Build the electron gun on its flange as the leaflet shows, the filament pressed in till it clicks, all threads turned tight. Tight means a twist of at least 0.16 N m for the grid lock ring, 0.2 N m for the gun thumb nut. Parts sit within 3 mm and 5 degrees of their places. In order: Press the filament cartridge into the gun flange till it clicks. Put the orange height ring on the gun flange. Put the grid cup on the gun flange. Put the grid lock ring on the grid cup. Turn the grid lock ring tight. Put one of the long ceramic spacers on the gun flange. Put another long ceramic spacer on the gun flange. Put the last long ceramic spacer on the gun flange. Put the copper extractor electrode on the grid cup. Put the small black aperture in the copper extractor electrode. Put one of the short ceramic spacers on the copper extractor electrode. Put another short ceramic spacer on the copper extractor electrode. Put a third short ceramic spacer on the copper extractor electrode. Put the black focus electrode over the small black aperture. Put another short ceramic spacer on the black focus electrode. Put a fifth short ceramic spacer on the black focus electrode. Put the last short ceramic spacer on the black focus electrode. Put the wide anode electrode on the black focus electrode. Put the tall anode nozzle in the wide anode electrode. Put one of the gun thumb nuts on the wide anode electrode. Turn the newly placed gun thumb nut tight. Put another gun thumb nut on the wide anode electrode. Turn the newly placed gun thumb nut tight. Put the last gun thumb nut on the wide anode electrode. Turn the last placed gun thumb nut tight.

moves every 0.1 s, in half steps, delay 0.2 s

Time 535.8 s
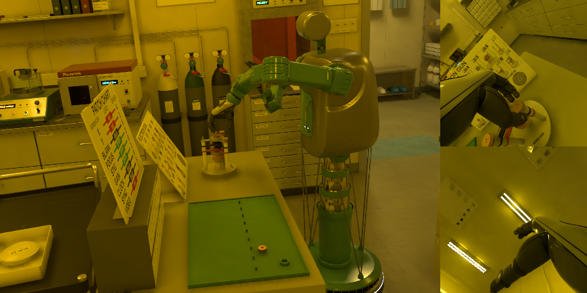C518 R523584796407463494536407502096t515488623i521606624m504606625e579604865 L492628710500600500600500498032t516477624i524429625m506429625e545558644

L500500500500438500500t500494499i500503499m500503499e480490551
L500500500500414500500t500501500i501500500m500501500
L499500502497402500500i500499500
L500500503498398499500m500499501e474512589
L502500501500398500500
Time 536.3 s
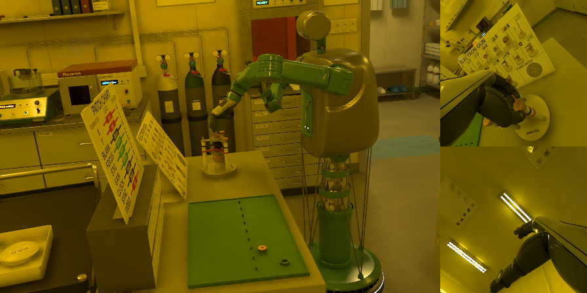C518 R523584796407463495536407502096t515488623i521606624m504606625e579605865 L492628710500600500578499563029t515475624i524430625m506431625e539558658

L502500501497404500500
L502502501497426500500e490516561
L499506502498452499500
L499504502500476500500
L500502500
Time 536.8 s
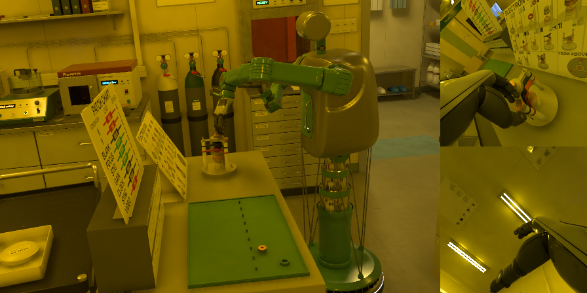C518 R523584796407463495536407502096t515488623i521606624m504606625e579605865 L492628710500600500523500597031t515476624i524430625m506430625e535563676

hold
hold
Lt500497500i500502500m500503500
L498502499t500495500i500507500m500505500
Li500504500m500505500
L498502499t500496500i500504500m500505500
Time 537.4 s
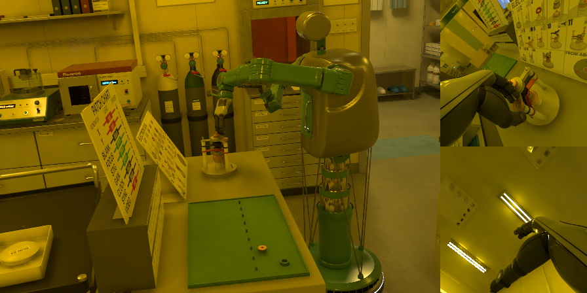C518 R523584796407463494537407502096t515488623i521606624m504606625e579605865 L492628710500600500520500598026t515474624i524432625m506433625e535563676

L500502500t500496500i500504500m500504500
Lt500499500m500501500
Lt501491497i499503499m500505498
L500500500500502500500t502480493i499507497m499510495
L500500500500516500500t502477492i498509497m499511495
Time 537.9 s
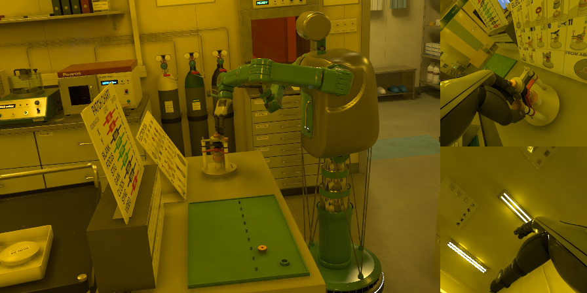C518 R523584796407463494537407502096t515488623i521606624m504606625e579605865 L492629710500600500520500598018t515470624i524437625m506437626e535563676

L500500500500534500500t502477492i498511497m499512495
L498500499500558500500
L498500499500576500500i499511496
L498500499500586500500t501477491i499511496e515478436
L498500499500588500500t502475490i499512496m501512495
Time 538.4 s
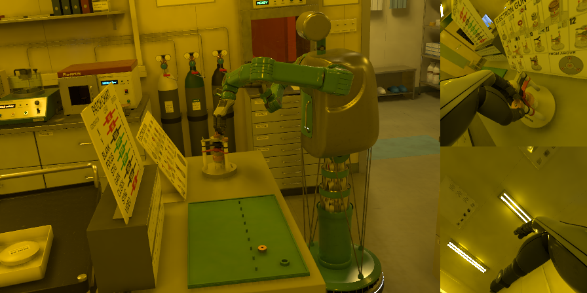C518 R523584796407463494537407502096t515488623i521606624m504606625e579605865 L492629710500600500556500583015t516468624i523438625m505438625e536561668

L498500499502588501500t502473489m501513495
L498500499503588500500m500513494e526496421
L497500500501590498500t502475490i497510496m499512494
L499500502500590500500t501478492i497509497m499511495e530506429
L499500502502588501500t501480493i498508497m500510496
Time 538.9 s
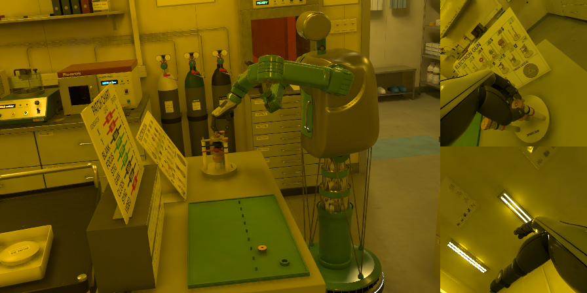C518 R523584796407463494537407502096t515488623i521606624m504606625e579605865 L492629710501600500599499515015t516468624i524439625m506438625e543558649

L497500500503588500500e528506448
L500500500501582498500t501481493m501509496
L499500502500576500500
L499500502502568501500
L499498502502556501500t501480493m499510496
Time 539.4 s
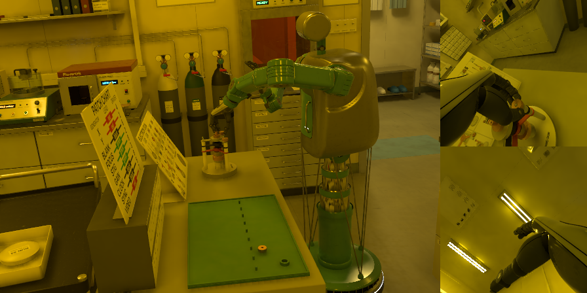C518 R523584796407463494537407502096t515488623i521606624m504606625e579605865 L492629710501600500581499442015t515469624i524438625m506438625e549560636

L499498502500548500500t502477492i498509497m499511496
L499500502500546500500t501480493i498508497m500510496
L499500502500556500500t501477492i498509497m500510496
L499500502500572500500t501476491m500510495e481560518
L500500503500572500500
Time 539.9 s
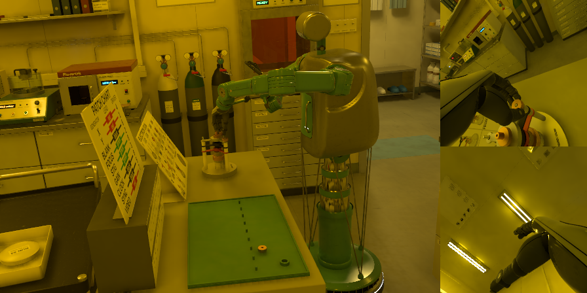C518 R523584796407463494537407502096t515488623i521606624m504606625e579605865 L492629710500600500544500410015t516469624i524438625m506439625e548569635

L500500503500558500500
L500498503500544500500
L502498501500540500500
L502500501500540500500
L500500503497542500500
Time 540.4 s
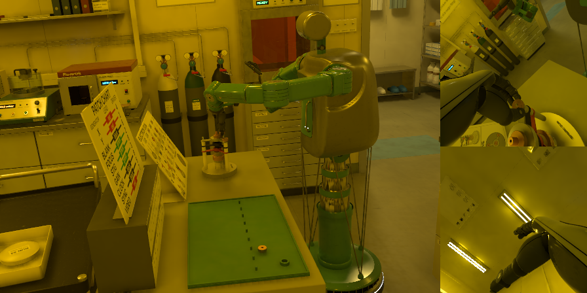C518 R523584796407463494536407502096t515488623i521606624m504606625e579605865 L492629710500600501495501400015t517469624i524438625m506439625e543578642

L500498503497544500500
L502498501498544499500
L502498501498544499500t498476491i498511497e482496549
L503500502498544499500t497476491
L503498502499544502500t497477491i499511496
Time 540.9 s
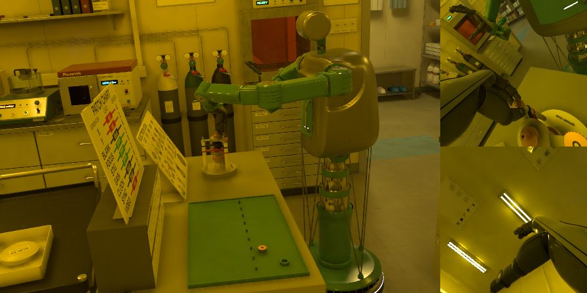C518 R523584796407463494536407502096t515488623i521606624m504606625e579605865 L492629710500600501458501409015t518468624i523438625m506439625e538580653

L503498502499542502500t496477491m500510496
L503498502498530499500t496478492i499510496
hold
Lt495479492i498509497m500509496
L500500500500500500500
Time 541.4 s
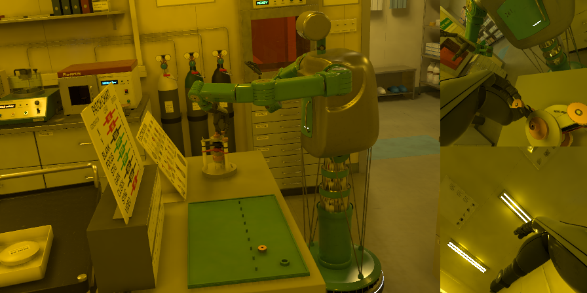C518 R523584796407463494536407502096t515488623i521606624m504606625e579605865 L492629710500600501435501424015t518469624i524438625m506439625e535580663

hold
hold
hold
hold
L502498501496492499500t496485495i499506498m500507497
L502498501494486501500t499496499i500502500m500502500
